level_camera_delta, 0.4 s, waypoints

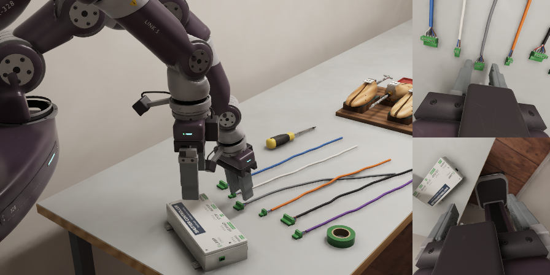R -40 501 898, 0 100 0, -10 0 -100, 94. L 58 720 1219, 15 98 12, 62 0 -78, 35. Camera 769, -2 43 90, 100 4 0

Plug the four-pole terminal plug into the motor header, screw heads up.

R500500500500500500500 L505533506501500501500
